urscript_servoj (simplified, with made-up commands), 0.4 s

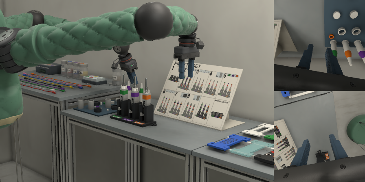R joints 123 66 -122 106 -79 85 -58, 726 -466 274, 0 0 -100, -100 -7 0, 46. L joints 98 32 -108 94 78 -62 55, 902 75 149, 36 -8 -93, 21 98 0, 29. Torso joints 707. Camera -619 -1731 591, 64 74 -20, 76 -65 0
right: servoj([2.1423, 1.1571, -2.1248, 1.8532, -1.3719, 1.4798, -1.0188])
right: rq_move(149)
left: servoj([1.7189, 0.5566, -1.8841, 1.6442, 1.3623, -1.0903, 0.9576])
left: rq_move(187)
set_torso([0.707])

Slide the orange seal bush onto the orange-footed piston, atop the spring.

right: servoj([2.1438, 1.1586, -2.1244, 1.8539, -1.3714, 1.4813, -1.0194])
left: servoj([1.6387, 0.5534, -1.9105, 1.5131, 1.2932, -0.9633, 0.8846])
set_torso([0.706])
